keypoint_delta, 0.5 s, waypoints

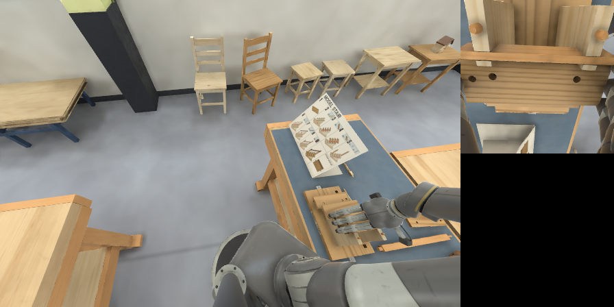R 531 704 125, -3 100 1, -99 -2 -15, 152, tips 0 -101 171, 30 94 176, 0 94 176, -30 94 176. Base. Camera 867, 0 84 54, 100 0 0

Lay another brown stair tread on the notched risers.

R499503499t500517507i500489504m500491504r500491504 B500500500
